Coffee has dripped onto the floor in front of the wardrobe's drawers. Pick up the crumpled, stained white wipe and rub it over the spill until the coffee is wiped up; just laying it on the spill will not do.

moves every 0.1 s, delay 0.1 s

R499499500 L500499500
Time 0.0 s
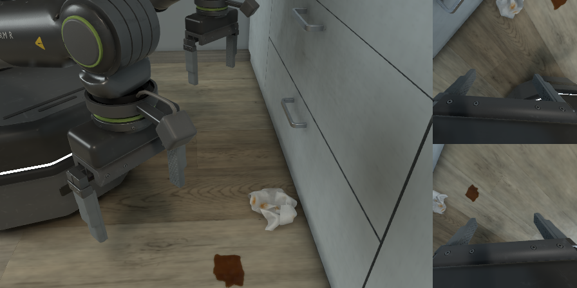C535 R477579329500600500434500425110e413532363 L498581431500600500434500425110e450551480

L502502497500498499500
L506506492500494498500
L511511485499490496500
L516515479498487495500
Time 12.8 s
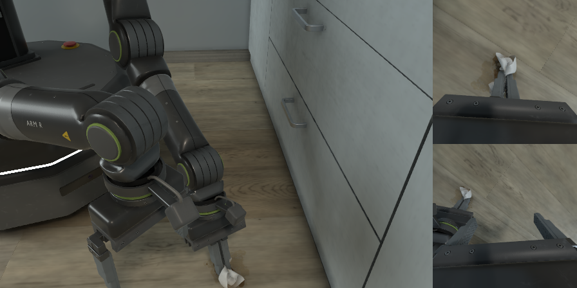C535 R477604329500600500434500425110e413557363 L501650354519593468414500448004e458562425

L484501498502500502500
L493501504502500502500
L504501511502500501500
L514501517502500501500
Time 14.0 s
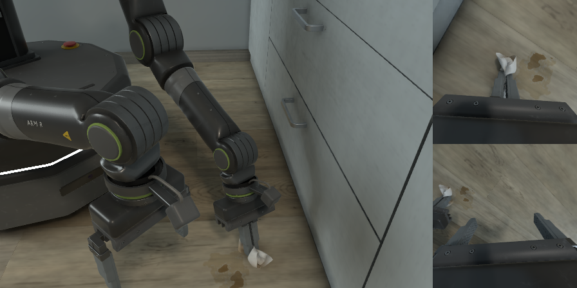C535 R477604329500600500434500425110e413557363 L521650368517594469414499449003e471561432

L514500508
L506500505
hold
hold
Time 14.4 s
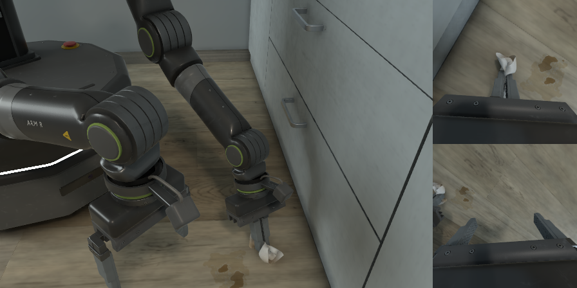C535 R477604329500600500434500425110e413557363 L524650369518593469414499449003e473560433

hold
hold
hold
hold
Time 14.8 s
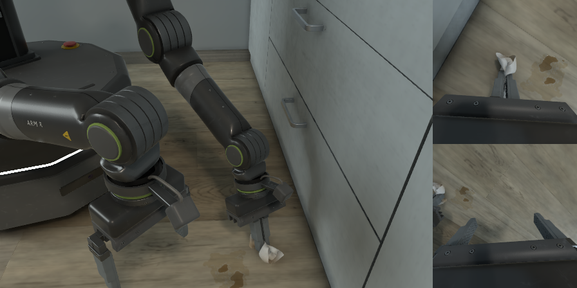C535 R477604329500600500434500425110e413557363 L524650369518593469414499449003e473560433

L495500498502500500500
L484501492504500501500
L474501485505500502500
L469501482504500502500
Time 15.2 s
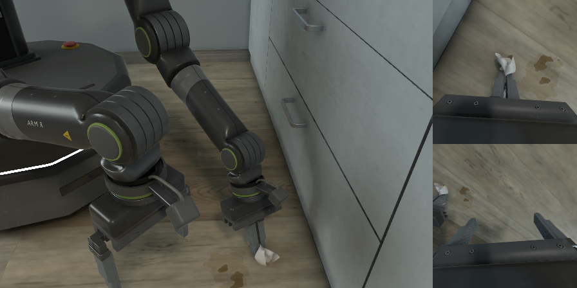C535 R477604329500600500434500425110e413557363 L517650364517595474414501449004e471559429

L468501482
R500499500 L469500483
L469501484501500502500
L471501487
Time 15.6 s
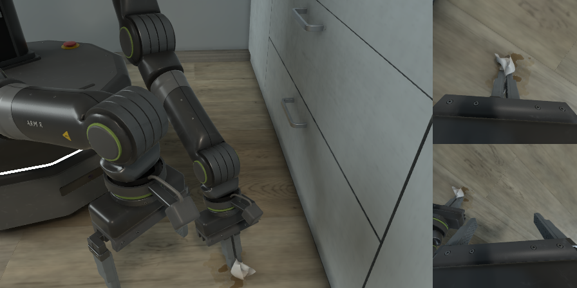C535 R477604329500600500434500425110e413557363 L505650357515596476414501449004e465559423

L475501491502500502500
L481501497503500503500
L490501504504500503500
L500501511504499503500
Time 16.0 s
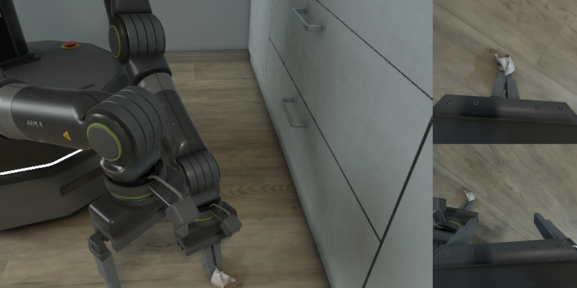C535 R477604329500600500434500425110e413557363 L499650355513597480414501449004e461558420

L511501516503500503500
L521501519
R499500500 L527501517500500499500
L529500512497500497500
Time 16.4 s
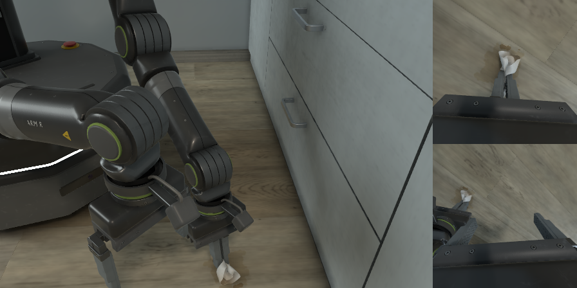C535 R477604329500600500434500425110e413557363 L505650361511598481414500449003e466558423

L525500504494500496500
R500499500 L517499494490499494500
L506499486489500493500
L493499481490500493500
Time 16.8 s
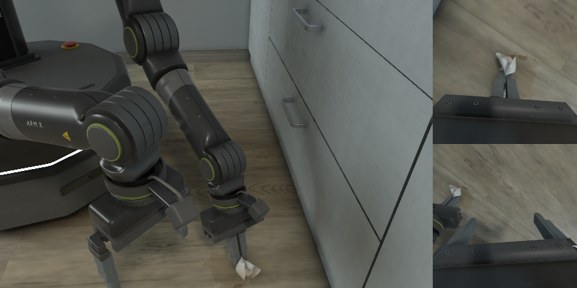C535 R477604329500600500434500425110e413557363 L512650358520593468414500448004e467560426

L483499481
R500499501 L477499486500500500500
R500499501 L477500495505500503500
L477501504509500506500
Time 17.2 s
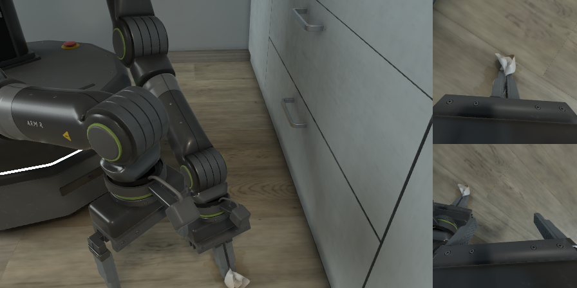C535 R477604329500600500434500425110e413557363 L504650353520593469414501448004e461560423

L482501512512500508500
L489501518513500508500
L499501522511500507500
L508501524508500505500
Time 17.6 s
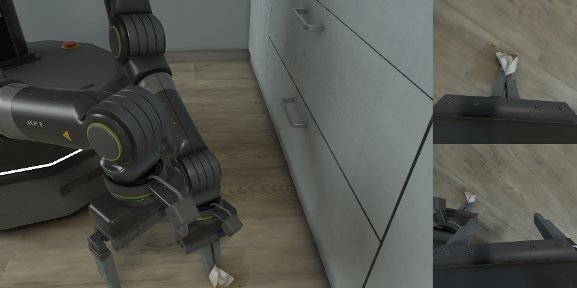C535 R477604329500600500434500425110e413557363 L499651360509599486414500448004e462558421

L516501521
R499500500 L521501516
L524500510498500498500
L522500503495500496500
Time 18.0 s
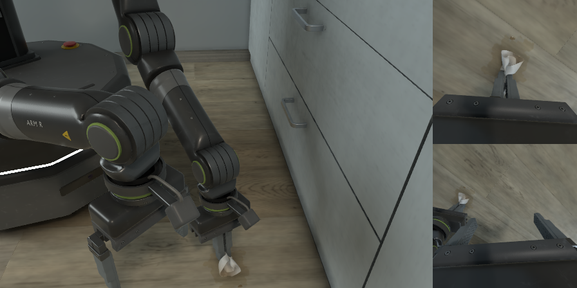C535 R477604329500600500434500425110e413557363 L507651365509599486414500448003e467558424

R500499500 L514499495494500496500
L503499489494500496500
L491499484495500496500
L480499483
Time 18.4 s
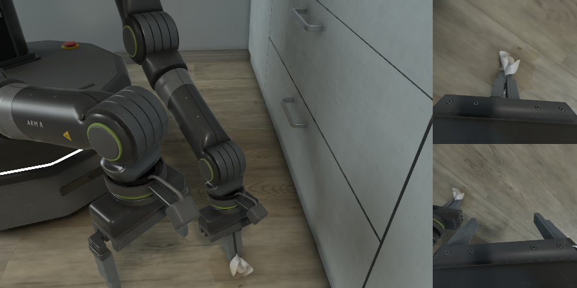C535 R477604329500600500434500425110e413557363 L506650360513597479414501448004e466558424

R500499500 L476499486
L476500490501500501500
L485500497503500502500
L496501505503500502500
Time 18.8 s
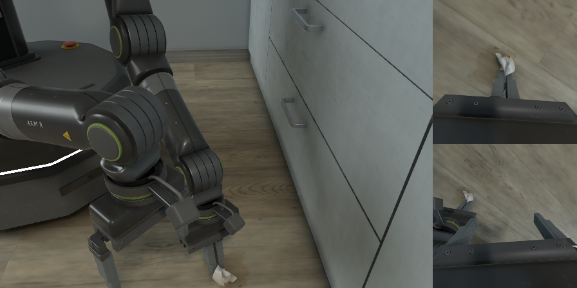C535 R477604329500600500434500425110e413557363 L499650356512597481414501448004e462558421

L509501513502500502500
L520501518502500502500
L527501519
R499499500 L530500519500500499500
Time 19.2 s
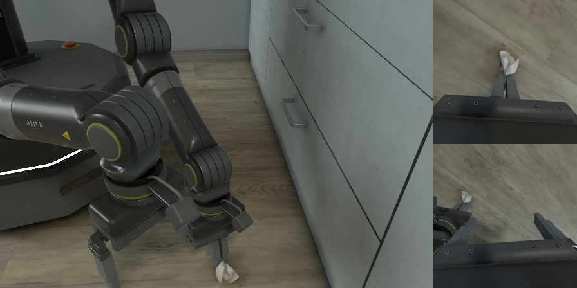C535 R477604329500600500434500425110e413557363 L506651362510598483414500448003e466558423

L533500518498500497500
L535500516495500496500
R500500500 L534499513493500495500
L532499512493500495500
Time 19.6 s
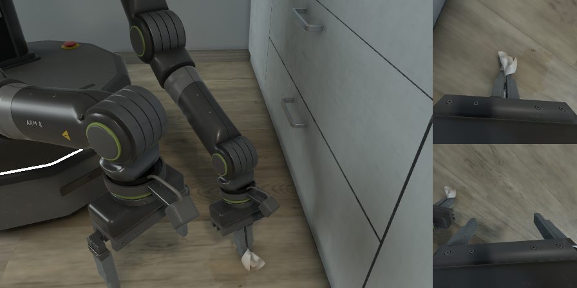C535 R477604329500600500434500425110e413557363 L520650368515596475414500448003e472559429

L523499509495500496500
L512499506
L504500502
hold
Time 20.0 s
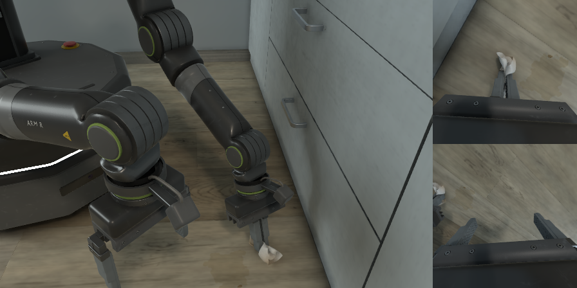C535 R477604329500600500434500425110e413557363 L524650369516595473414500448003e474559431

hold
hold
L498499498
L488499489
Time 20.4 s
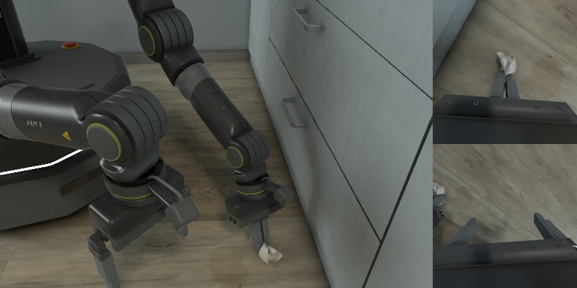C535 R477604329500600500434500425110e413557363 L524650369517595473414500448004e474559431

L478499480500501500500
L475499477
R500499501 L476499479
L475499480499500500500
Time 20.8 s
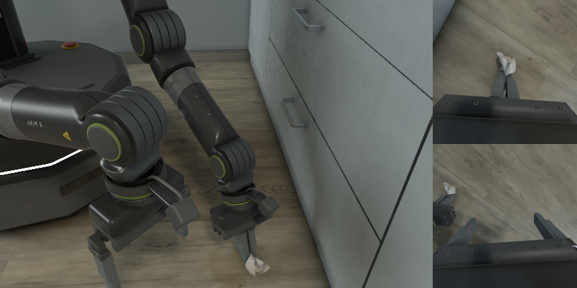C535 R477604329500600500434500425110e413557363 L514650360517595473414501449004e470557424

L476500482
L478500486
L481500491
L487500498502500501500
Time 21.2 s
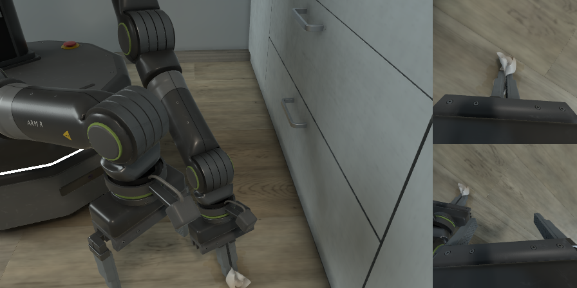C535 R477604329500600500434500425110e413557363 L505650353517595472414501449004e465556420

L497500505503500502500
L507501511503500503500
R499499500 L517501516
L524500518
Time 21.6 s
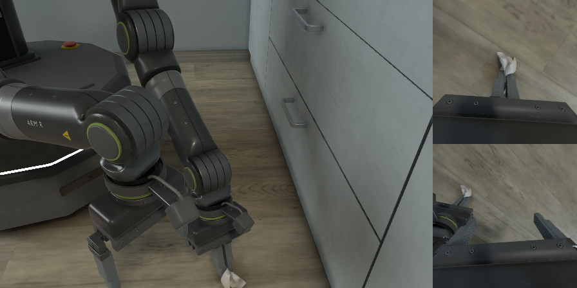C535 R477604329500600500434500425110e413557363 L507650356514596476414500449003e467555420

L527500519500500499500
R500500500 L530501522499500498500
L529500524498500498500
L529500526497500498500
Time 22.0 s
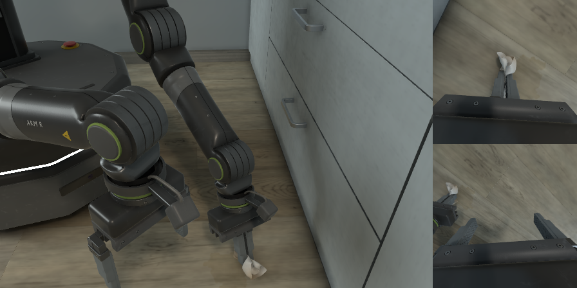C535 R477604329500600500434500425110e413557363 L518650364516595474414500449003e472557426

L523500521498500498500
L513500513
L505501506500500499500
hold
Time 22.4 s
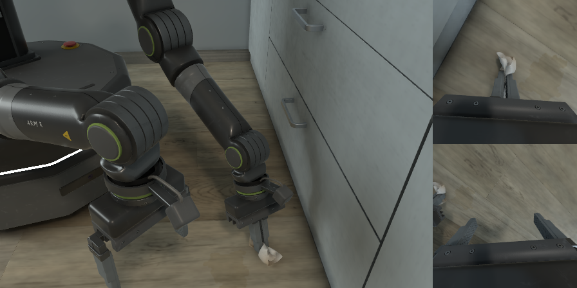C535 R477604329500600500434500425110e413557363 L524650369517594471414500449003e474559431

hold
L501498502500500500500
L502497503500500500525
L502497503500500499500
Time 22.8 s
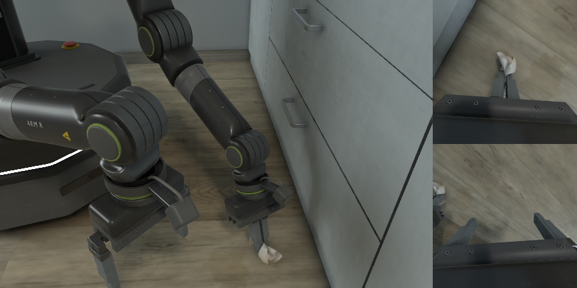C535 R477604329500600500434500425110e413557363 L524650369517594471414500449004e474560432

hold
hold
R500499500 L500498500
hold
